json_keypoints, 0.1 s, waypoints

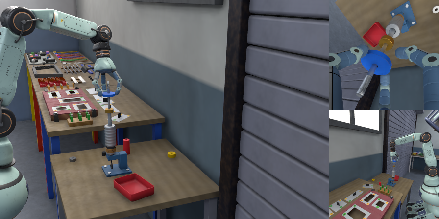R 402 -62 361, -9 -33 -94, 96 23 -17, 55, tips 0 -38 147, 26 14 145, -32 20 147. Base. Camera -319 -1431 753, 57 77 -29, 80 -60 0
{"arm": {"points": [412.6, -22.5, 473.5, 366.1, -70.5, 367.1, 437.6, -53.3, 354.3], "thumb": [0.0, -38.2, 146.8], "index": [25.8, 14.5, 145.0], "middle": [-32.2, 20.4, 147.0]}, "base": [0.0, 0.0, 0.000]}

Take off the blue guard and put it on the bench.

{"arm": {"points": [411.4, -18.8, 559.6, 371.5, -65.2, 452.1, 429.2, -51.4, 441.6], "thumb": [0.0, -31.6, 145.6], "index": [26.2, 14.8, 144.9], "middle": [-26.2, 12.7, 145.0]}, "base": [0.3, 0.2, 0.000]}
